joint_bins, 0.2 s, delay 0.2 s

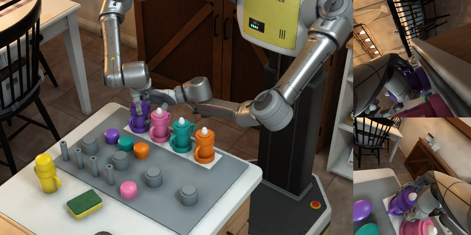R joints 85 49 -97 80 -75 103 9, 553 -241 116, 0 1 -100, -81 -59 0, 66, tips 12 10 134, 25 92 136, 7 92 136, -11 43 71. L joints 63 9 -102 90 -29 -55 30, 550 -245 54, 94 -11 -33, 12 99 0, 50, tips 13 -17 134, 26 -82 135, 7 -84 135, -10 -83 131. Torso joints 830. Base. Camera 1700 908 1366, -59 -51 -63, -63 77 -3

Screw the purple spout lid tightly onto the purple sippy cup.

139 134 119 163 88 112 77 161 128 128 128 128 128 128 128 128 128 128 128 128 128 128 128 129 128 128 128 85 128 128 128 128 128 128 128 128 128 128 128 128 127 128 128 128
